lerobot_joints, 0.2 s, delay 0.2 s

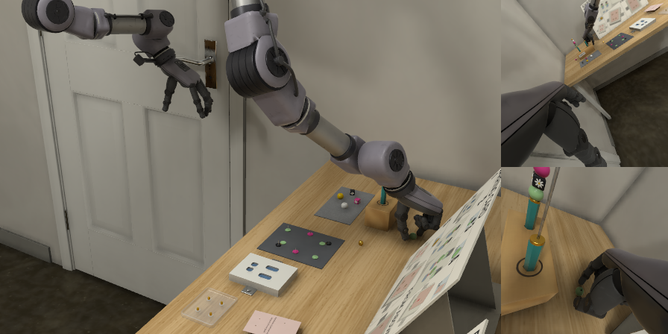R joints -18 26 66 10 -16 30, 294 -528 17, 0 0 -100, 92 -40 0, 12, tips 15 27 124, 22 65 126, 5 43 74, -11 40 66, -27 38 60. L joints -43 -6 126 31 -68 -73, 160 156 136, 0 0 -100, -50 86 0, 96, tips 15 12 123, 26 -105 124, 5 -106 125, -16 -106 122, -40 -102 103. Torso joints 687. Base. Camera -699 -1166 699, 58 70 -42, 77 -64 1
{"right_j1.pos": -17.8, "right_j2.pos": 26.1, "right_j3.pos": 66.2, "right_j4.pos": 10.0, "right_j5.pos": -15.6, "right_j6.pos": 30.0, "right_grip.pos": 13, "right_thumb_x.pos": 15.0, "right_thumb_y.pos": 27.3, "right_thumb_z.pos": 124.4, "right_index_x.pos": 22.1, "right_index_y.pos": 65.3, "right_index_z.pos": 125.7, "right_middle_x.pos": 5.0, "right_middle_y.pos": 43.5, "right_middle_z.pos": 73.8, "right_ring_x.pos": -11.3, "right_ring_y.pos": 40.0, "right_ring_z.pos": 66.4, "right_little_x.pos": -27.0, "right_little_y.pos": 37.6, "right_little_z.pos": 59.8, "left_j1.pos": -43.3, "left_j2.pos": -5.9, "left_j3.pos": 125.5, "left_j4.pos": 31.3, "left_j5.pos": -67.8, "left_j6.pos": -72.7, "left_grip.pos": 100, "left_thumb_x.pos": 15.0, "left_thumb_y.pos": 12.0, "left_thumb_z.pos": 123.1, "left_index_x.pos": 25.9, "left_index_y.pos": -105.4, "left_index_z.pos": 124.4, "left_middle_x.pos": 5.0, "left_middle_y.pos": -106.2, "left_middle_z.pos": 125.3, "left_ring_x.pos": -16.1, "left_ring_y.pos": -106.3, "left_ring_z.pos": 121.7, "left_little_x.pos": -39.7, "left_little_y.pos": -102.0, "left_little_z.pos": 103.2, "t1.pos": 686.7, "forward.pos": 0.0, "left.pos": 0.0, "turn_left.pos": 0.0}

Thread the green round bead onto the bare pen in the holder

{"right_j1.pos": -17.7, "right_j2.pos": 26.0, "right_j3.pos": 65.8, "right_j4.pos": 9.8, "right_j5.pos": -15.5, "right_j6.pos": 29.9, "right_grip.pos": 5, "right_thumb_x.pos": 15.0, "right_thumb_y.pos": 32.4, "right_thumb_z.pos": 124.4, "right_index_x.pos": 22.1, "right_index_y.pos": 60.2, "right_index_z.pos": 125.7, "right_middle_x.pos": 5.0, "right_middle_y.pos": 43.5, "right_middle_z.pos": 73.7, "right_ring_x.pos": -11.3, "right_ring_y.pos": 40.0, "right_ring_z.pos": 66.5, "right_little_x.pos": -27.1, "right_little_y.pos": 37.4, "right_little_z.pos": 59.3, "left_j1.pos": -43.3, "left_j2.pos": -5.8, "left_j3.pos": 125.5, "left_j4.pos": 31.4, "left_j5.pos": -67.8, "left_j6.pos": -72.7, "left_grip.pos": 100, "left_thumb_x.pos": 15.0, "left_thumb_y.pos": 11.9, "left_thumb_z.pos": 123.1, "left_index_x.pos": 25.9, "left_index_y.pos": -105.4, "left_index_z.pos": 124.4, "left_middle_x.pos": 5.0, "left_middle_y.pos": -106.2, "left_middle_z.pos": 125.3, "left_ring_x.pos": -16.1, "left_ring_y.pos": -106.3, "left_ring_z.pos": 121.7, "left_little_x.pos": -39.7, "left_little_y.pos": -102.0, "left_little_z.pos": 103.2, "t1.pos": 686.6, "forward.pos": 0.0, "left.pos": 0.1, "turn_left.pos": 0.0}
